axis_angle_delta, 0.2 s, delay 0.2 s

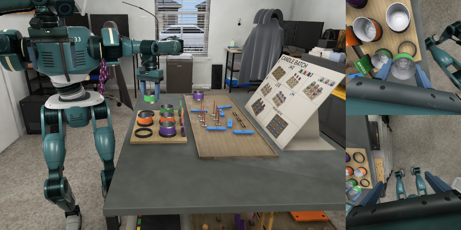R 416 1 275, 0 0 -100, 0 -100 0, 110. L 313 347 98, 0 0 -100, -71 -70 0, 56. Base. Camera 1312 128 430, -88 28 -38, 31 95 0

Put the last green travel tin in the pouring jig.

right position: 0.0 0.0 0.0
left position: 0.8 -2.1 -3.6; rotation: -0.95 0.00 0.32 0.2; gripper: 4.7
base: 0.0 0.0 0.0
